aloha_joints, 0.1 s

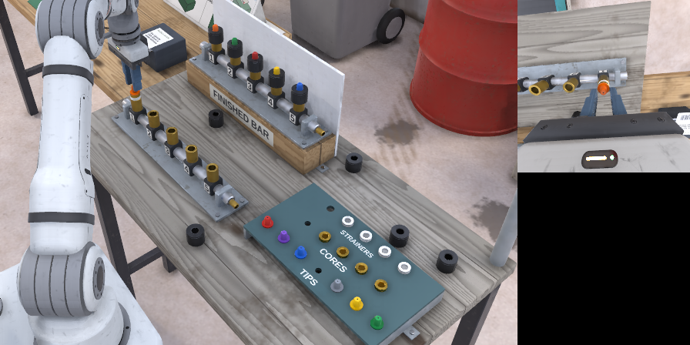R joints -54 45 73 0 63 50, 442 530 135, -1 0 -100, -6 100 0, 23. Torso joints 517. Base. Camera -29 -668 1048, 41 59 -70, 82 -58 -1
[-0.945, 0.780, 1.267, 0.008, 1.101, 0.876, 0.21, 0.517, 0.000, 0.000, 0.000]

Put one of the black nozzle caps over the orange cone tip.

[-0.918, 0.764, 1.245, 0.008, 1.142, 0.845, 0.48, 0.517, 0.000, 0.000, 0.000]
